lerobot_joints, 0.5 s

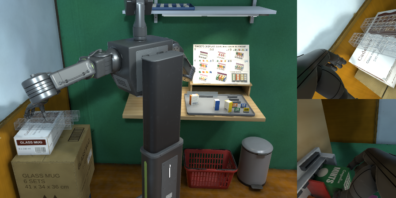R joints 9 50 -18 84 54 -28 -61, 560 -417 78, 52 -42 -74, 63 78 0, 26, tips 12 12 104, 13 64 105, 5 37 52, -9 36 47, -18 35 43. L joints 94 109 -121 134 32 -54 72, 342 430 181, 0 0 -100, -90 -43 0, 81, tips 13 10 103, 18 -89 104, 3 -90 105, -11 -90 102, -24 -88 86. Torso joints 841. Base. Camera -922 800 802, 69 -60 -40, -66 -75 0
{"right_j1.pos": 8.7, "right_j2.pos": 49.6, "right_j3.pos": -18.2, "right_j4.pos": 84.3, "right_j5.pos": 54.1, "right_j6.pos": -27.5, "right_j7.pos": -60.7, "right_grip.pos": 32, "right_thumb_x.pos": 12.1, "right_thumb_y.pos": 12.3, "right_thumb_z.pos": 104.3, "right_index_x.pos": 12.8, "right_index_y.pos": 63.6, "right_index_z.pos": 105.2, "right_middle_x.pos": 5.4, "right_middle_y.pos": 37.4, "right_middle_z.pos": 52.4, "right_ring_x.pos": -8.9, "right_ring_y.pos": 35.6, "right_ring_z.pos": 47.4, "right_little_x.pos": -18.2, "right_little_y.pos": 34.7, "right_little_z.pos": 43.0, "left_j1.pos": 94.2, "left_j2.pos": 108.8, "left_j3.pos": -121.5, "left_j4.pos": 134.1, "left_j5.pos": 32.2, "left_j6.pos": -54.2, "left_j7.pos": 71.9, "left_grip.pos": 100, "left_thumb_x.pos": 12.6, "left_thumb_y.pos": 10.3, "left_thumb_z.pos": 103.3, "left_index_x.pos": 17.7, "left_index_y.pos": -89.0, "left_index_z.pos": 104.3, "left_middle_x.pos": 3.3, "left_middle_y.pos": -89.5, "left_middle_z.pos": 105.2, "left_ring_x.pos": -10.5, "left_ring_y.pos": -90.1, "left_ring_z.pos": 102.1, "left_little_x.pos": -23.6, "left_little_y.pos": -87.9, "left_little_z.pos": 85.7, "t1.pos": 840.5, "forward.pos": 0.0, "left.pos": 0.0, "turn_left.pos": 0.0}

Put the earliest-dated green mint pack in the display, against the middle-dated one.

{"right_j1.pos": 8.4, "right_j2.pos": 49.8, "right_j3.pos": -18.0, "right_j4.pos": 84.5, "right_j5.pos": 54.2, "right_j6.pos": -27.5, "right_j7.pos": -60.6, "right_grip.pos": 41, "right_thumb_x.pos": 12.2, "right_thumb_y.pos": 6.8, "right_thumb_z.pos": 104.3, "right_index_x.pos": 12.9, "right_index_y.pos": 68.9, "right_index_z.pos": 105.3, "right_middle_x.pos": 5.4, "right_middle_y.pos": 37.4, "right_middle_z.pos": 52.3, "right_ring_x.pos": -9.1, "right_ring_y.pos": 35.9, "right_ring_z.pos": 47.3, "right_little_x.pos": -17.9, "right_little_y.pos": 34.7, "right_little_z.pos": 43.0, "left_j1.pos": 94.2, "left_j2.pos": 108.8, "left_j3.pos": -121.5, "left_j4.pos": 134.1, "left_j5.pos": 32.2, "left_j6.pos": -54.2, "left_j7.pos": 71.9, "left_grip.pos": 100, "left_thumb_x.pos": 12.6, "left_thumb_y.pos": 10.3, "left_thumb_z.pos": 103.3, "left_index_x.pos": 17.7, "left_index_y.pos": -89.0, "left_index_z.pos": 104.3, "left_middle_x.pos": 3.3, "left_middle_y.pos": -89.5, "left_middle_z.pos": 105.2, "left_ring_x.pos": -10.5, "left_ring_y.pos": -90.1, "left_ring_z.pos": 102.1, "left_little_x.pos": -23.6, "left_little_y.pos": -87.9, "left_little_z.pos": 85.7, "t1.pos": 840.5, "forward.pos": 0.1, "left.pos": 0.1, "turn_left.pos": 0.0}
